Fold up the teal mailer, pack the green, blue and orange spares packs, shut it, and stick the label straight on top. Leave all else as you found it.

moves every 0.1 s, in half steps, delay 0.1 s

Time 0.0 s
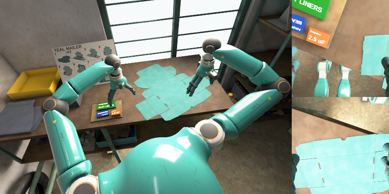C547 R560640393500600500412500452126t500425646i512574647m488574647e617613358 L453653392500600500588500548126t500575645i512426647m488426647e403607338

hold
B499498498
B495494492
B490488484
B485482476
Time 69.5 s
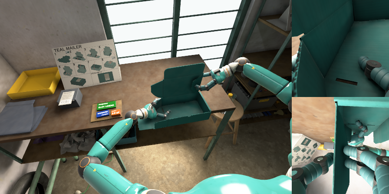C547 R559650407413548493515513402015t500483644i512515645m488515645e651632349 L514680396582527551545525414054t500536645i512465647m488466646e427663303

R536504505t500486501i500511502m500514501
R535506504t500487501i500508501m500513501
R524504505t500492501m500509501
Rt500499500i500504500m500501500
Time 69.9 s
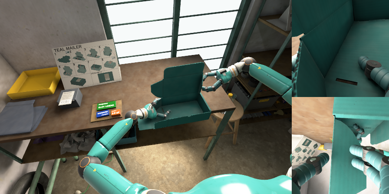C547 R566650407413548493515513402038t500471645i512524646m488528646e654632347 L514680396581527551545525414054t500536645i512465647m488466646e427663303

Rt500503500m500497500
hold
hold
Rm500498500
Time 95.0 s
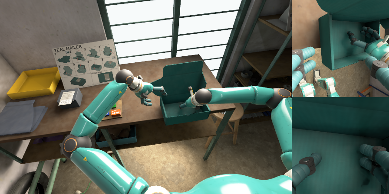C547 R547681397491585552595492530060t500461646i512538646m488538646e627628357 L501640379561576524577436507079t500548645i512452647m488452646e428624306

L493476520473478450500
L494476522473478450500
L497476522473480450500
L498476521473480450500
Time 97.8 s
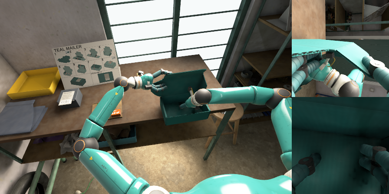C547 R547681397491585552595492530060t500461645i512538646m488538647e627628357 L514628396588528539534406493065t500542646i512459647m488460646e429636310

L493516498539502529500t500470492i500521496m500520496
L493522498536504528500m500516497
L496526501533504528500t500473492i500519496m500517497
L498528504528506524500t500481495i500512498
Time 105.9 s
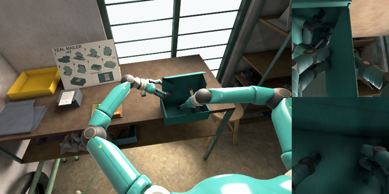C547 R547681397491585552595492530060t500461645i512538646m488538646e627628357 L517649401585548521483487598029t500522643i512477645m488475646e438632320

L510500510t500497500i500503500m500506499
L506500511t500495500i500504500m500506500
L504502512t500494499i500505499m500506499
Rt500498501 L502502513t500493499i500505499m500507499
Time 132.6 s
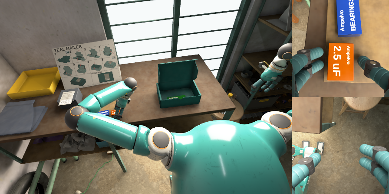C547 R636651394498600507596500530060t500461645i512538646m488538646e691615342 L439679388451587493486500599051t500535646i512467647m488467647e423617332

Lt500498499i500501499m500502499
L500500500t500500498i500499499m500501498
Lt500500499i500500499
Lt500491498i500508499m500508499
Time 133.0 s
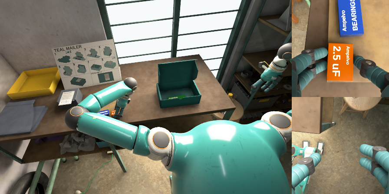C547 R636651394498600507596500530060t500461645i512538646m488538646e691615342 L439679388451587493486500599039t500528645i512472646m488473646e423617332

Lm500508499
Lt500502501i500499501m500498501
Lt500497500i500502500m500501500
Lt500492498i500506499m500505499
L500498500t500487496i500509497m500509497
L500488500m500509498
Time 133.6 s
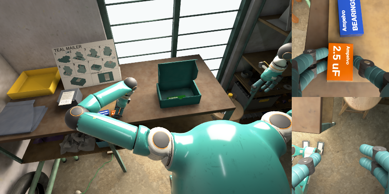C547 R636651394498600507596500530060t500461645i512538646m488538646e691615342 L439679388451587493486500599034t500526645i512474647m488474646e423617332

L500472500t500488496i500511497m500510497
L507440502t500488497i500510498m500510498
L512412503
L516408505
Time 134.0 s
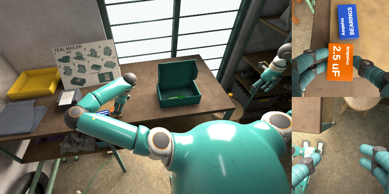C547 R636651394498600507596500530060t500461645i512538646m488538646e691615342 L440669388451587493486500599033t500525645i512475646m488475646e424616332

L515418506500504500500e512472509
L514442509500522500500
L511464512500540500500
L508484514498550501500
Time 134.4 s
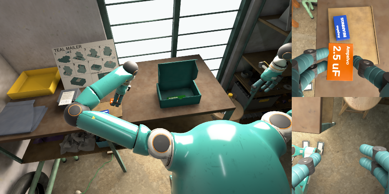C547 R636651394498600507596500530060t500461645i512538646m488538646e691615342 L444653389450587499497499600033t500525645i512475646m488475646e425611333

L509496516500552500500
L509500516500552500500
L506500515500552500500
L506500515502554499500
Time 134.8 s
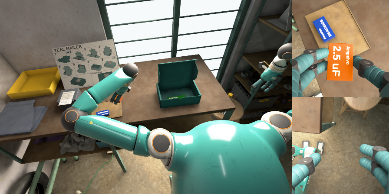C547 R636651394498600507596500530060t500461645i512538646m488538646e691615342 L445652393453587518536500593033t500525645i512475646m488475646e424612328

L508502517502554499500
L508500517500552500500
L508500517500552500500
L505500516500554500500
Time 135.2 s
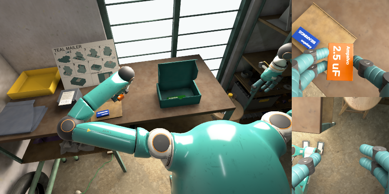C547 R636651394498600507596500530060t500461645i512538646m488538646e691615342 L447652397464587535570500572033t500525645i512475646m488475646e422615321

L505500516502554499500
L506500518502552499500
L506500518500552500500e496518478
L506500518500554500500
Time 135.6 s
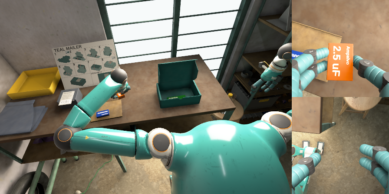C547 R636651394498600507596500530060t500461645i512538646m488538646e691615342 L449652401481587546592500539033t500525645i512475646m488475646e421618313

L505500516500550500500
L502500509500530500500
hold
hold
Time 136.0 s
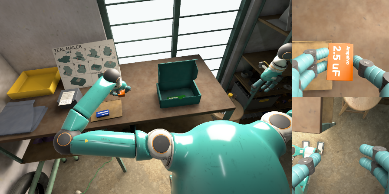C547 R636651394498600507596500530060t500461645i512538646m488538646e691615342 L450652404495587549599500511033t500525645i512475646m488475646e421620310

L542502496
L584504492
L600504490
L599504489
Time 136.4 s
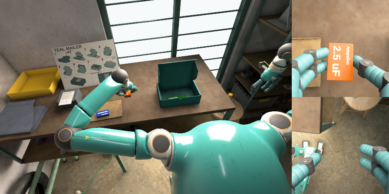C547 R636651394498600507596500530060t500461645i512538646m488538646e691615342 L462653403495587550599500511033t500525645i512475646m488475646e421618314

L599504489
L600504490
L598504492
L598504494e538456584
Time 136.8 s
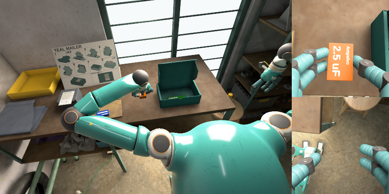C547 R636651394498600507596500530060t500461645i512538646m488538646e691615342 L484654400494587550599500511033t500525645i512475646m488475646e424612328

L598502502e548452589
L599500506e559454593
L596502516e568462591
L591502525e573468585
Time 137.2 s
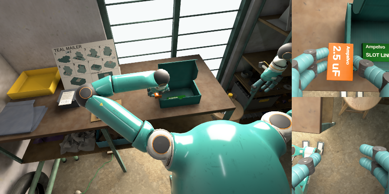C547 R636651394498600506596500530060t500461645i512538646m488538646e691615342 L508654401494587550599500511033t500525645i512475646m488475646e439600353

L586504536e576476578
L580504548e575484571
L573512558e571496565
L563518561e563506555
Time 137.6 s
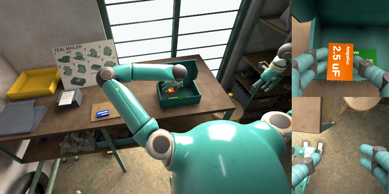C547 R636651394498600507596500530060t500461645i512538646m488538646e691615342 L524655409494587549599500511033t500525645i512475646m488475646e452596365

L545534561e549518546
L527550560
L509564558
L497574552
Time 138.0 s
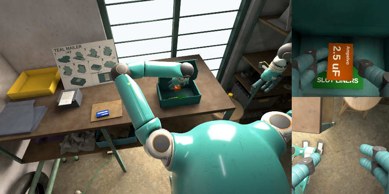C547 R636651394498600507596500530060t500461645i512538646m488538646e691615342 L533664422495587549599500511033t500525645i512475646m488475646e464600376

L495568531
L499554508
L499536498e502510506
L499522498e502504503
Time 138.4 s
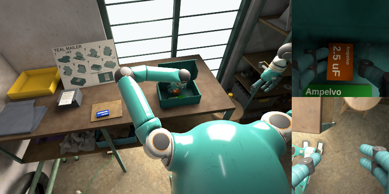C547 R636651394498600507596500530060t500461645i512538646m488538646e691615342 L533678428495587549599500511033t500525645i512475646m488475646e465608381

L500510500
hold
hold
L500500500
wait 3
Lt500493498i500506499m500506499
Lt500499500i500501500m500501500
Lt500501500i500499500m500499500
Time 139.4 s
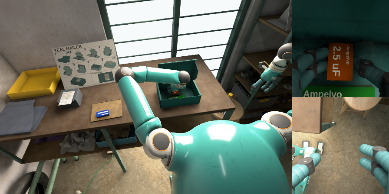C547 R636651394498600507596500530060t500461645i512538646m488538646e691615342 L533679428495587550599500511034t500526645i512475647m488475646e465609382

Lt500502500i500497500m500497500
Lt500503500i500496500m500496500
Lt500506500i500494500m500493500
Lt500508500i500493500m500490500
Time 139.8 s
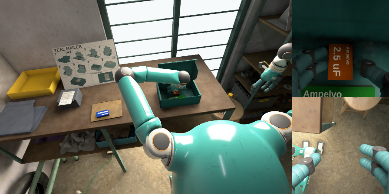C547 R636651394498600507596500530060t500461645i512538646m488538646e691615342 L533679428495587550599500511039t500529645i512472647m488473646e465609382

Lm500489500
Lm500490500
Li500498500
L500490500m500495501
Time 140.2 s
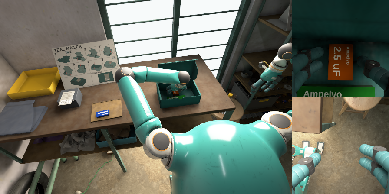C547 R636651394498600507596500530060t500461645i512538646m488538646e691615342 L533679428495587550599500511054t500536645i512466647m488463646e465609382

L500464500m500498501
L501438492m500503501
L504422465m500505500
L499420441t500508500i500492500m500497500
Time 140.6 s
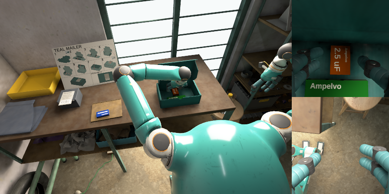C547 R636651394498600506596500530060t500461645i512538646m488538646e691615342 L533670426495587550599500511056t500536645i512465647m488461647e465606380

L485432434t500517500i500483500m500487500e477456460
L467448432t500517500i500482500m500484500e461464451
L444468432t500512500e441482444
L423484437e424500435
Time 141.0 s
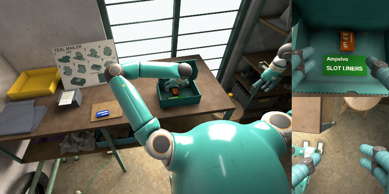C547 R636651394498600507596500530060t500461645i512538646m488538646e691614342 L526656410495586550599500511087t500552646i512449647m488449647e455596368

L412492446e415514423
L406494458e414524414
L400498472e418534406
L394500484e423544400
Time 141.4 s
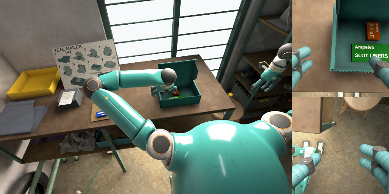C547 R636651394498600507596500530060t500461645i512538646m488538646e691615342 L508654401495586550599499511090t500554646i512447647m488447647e441599355

L391500491e435546396
L392496496
L391496501
L389496505
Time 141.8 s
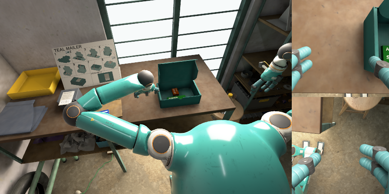C547 R636651394498600507596500530060t500461645i512538646m488538646e691615342 L484654400495587550599499511090t500554646i512447647m488447647e426609332

L390494507
L392496506
L394496499
L394498489496498501500
